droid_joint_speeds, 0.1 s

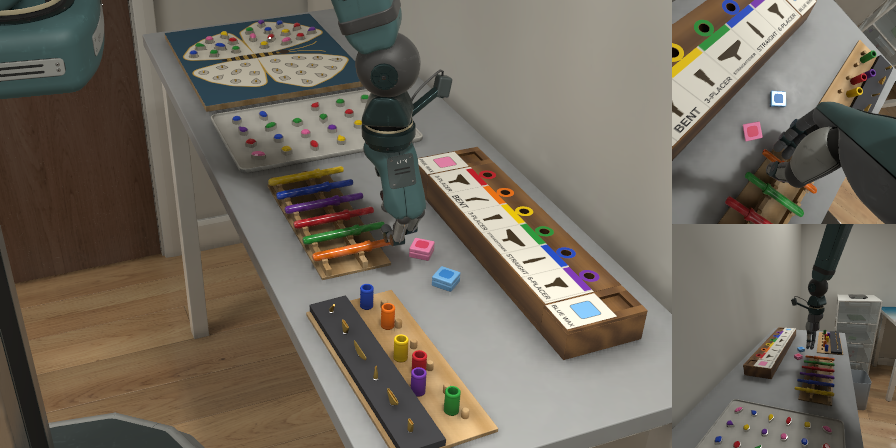R joints 22 54 106 18 63, 502 -135 71, -3 59 -81, 9 -80 -59, 16, tips 15 32 124, 21 62 125, 4 62 125. Torso joints 776. Base. Camera 211 -1149 747, 17 82 -55, 98 -21 -1

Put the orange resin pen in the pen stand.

[-0.01, 0.21, -0.10, -0.11, 0.01, 0.84, 0.000, 0.000, 0.000, 0.000, 0.000, 0.000, 0.000, 0.000, 0.000, 0.000, 0.000, 0.000, 0.00]
